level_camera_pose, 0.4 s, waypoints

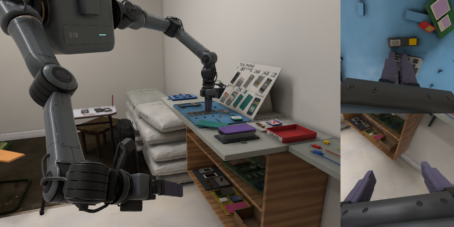R -34 352 524, 59 52 61, 81 -37 -46, 94. L 209 392 1395, 0 100 0, 27 0 -96, 12. Base. Camera 412, -1 28 96, 100 3 0
R491588381559552561581463454094 L552598599500600500527500404012 B500500500

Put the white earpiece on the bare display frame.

L552598599500600500526500403027
